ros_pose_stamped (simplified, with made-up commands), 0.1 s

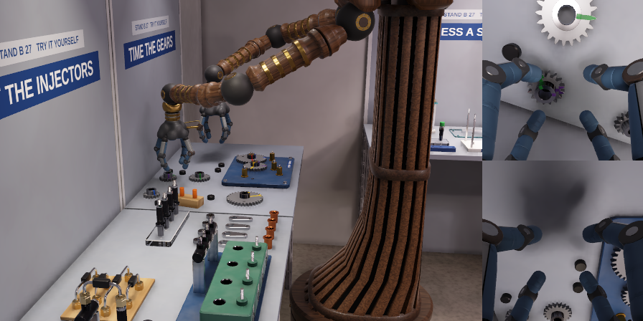R 660 -219 108, 0 0 -100, -71 70 0, 80, tips 0 -50 179, 49 0 179, 0 50 179, -50 0 179. L 766 90 76, 0 0 -100, -94 34 0, 80, tips 0 50 179, 50 0 179, 0 -49 179, -50 0 179. Base. Camera 163 2208 742, 15 -95 -29, -99 -15 0
right_pose: {position: {x: 0.6602, y: -0.2187, z: 0.1079}, orientation: {x: 0.386, y: -0.922, z: 0.000, w: 0.001}}
right_gripper: {position: 0.0801}
right_thumb: {thumb_x: 0.0000, thumb_y: -0.0498, thumb_z: 0.1787}
right_index: {index_x: 0.0491, index_y: -0.0004, index_z: 0.1791}
right_middle: {middle_x: -0.0004, middle_y: 0.0499, middle_z: 0.1788}
right_ring: {ring_x: -0.0496, ring_y: -0.0001, ring_z: 0.1788}
left_pose: {position: {x: 0.7661, y: 0.0903, z: 0.0757}, orientation: {x: -0.576, y: 0.817, z: 0.001, w: 0.002}}
left_gripper: {position: 0.0799}
left_thumb: {thumb_x: 0.0000, thumb_y: 0.0501, thumb_z: 0.1789}
left_index: {index_x: 0.0495, index_y: -0.0003, index_z: 0.1788}
left_middle: {middle_x: 0.0004, middle_y: -0.0494, middle_z: 0.1791}
left_ring: {ring_x: -0.0498, ring_y: -0.0001, ring_z: 0.1791}
base: {forward: 0.0000, left: 0.0000, turn_left: 0.000}

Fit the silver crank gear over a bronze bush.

right_pose: {position: {x: 0.6601, y: -0.2187, z: 0.1081}, orientation: {x: 0.386, y: -0.922, z: -0.001, w: 0.000}}
right_gripper: {position: 0.0799}
right_thumb: {thumb_x: 0.0000, thumb_y: -0.0492, thumb_z: 0.1787}
right_index: {index_x: 0.0492, index_y: -0.0004, index_z: 0.1790}
right_middle: {middle_x: -0.0004, middle_y: 0.0491, middle_z: 0.1790}
right_ring: {ring_x: -0.0497, ring_y: -0.0001, ring_z: 0.1787}
left_pose: {position: {x: 0.7717, y: 0.0802, z: 0.0877}, orientation: {x: -0.681, y: 0.732, z: 0.002, w: 0.002}}
left_gripper: {position: 0.0801}
left_thumb: {thumb_x: 0.0000, thumb_y: 0.0501, thumb_z: 0.1795}
left_index: {index_x: 0.0505, index_y: -0.0003, index_z: 0.1790}
left_middle: {middle_x: 0.0007, middle_y: -0.0500, middle_z: 0.1791}
left_ring: {ring_x: -0.0501, ring_y: -0.0001, ring_z: 0.1792}
base: {forward: 0.0001, left: 0.0001, turn_left: 0.000}
